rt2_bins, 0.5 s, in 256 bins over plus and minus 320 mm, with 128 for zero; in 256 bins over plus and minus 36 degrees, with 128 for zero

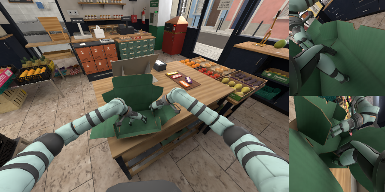R 535 -97 913, 34 10 -94, -9 99 7, 0, tips 12 34 104, 23 43 105, 4 45 104. L 461 12 873, 1 -2 -100, -12 99 -2, 81, tips 13 6 103, 18 -89 104, 4 -90 105. Base. Camera 123 -6 1417, 74 -5 -67, -6 -100 0

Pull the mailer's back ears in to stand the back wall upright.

0 128 128 127 128 128 128 255 129 128 128 128 127 128 128 128 128 128 128 128 128 128 128 40 128 128 128 128 128 128 128 128 128 128 128 128
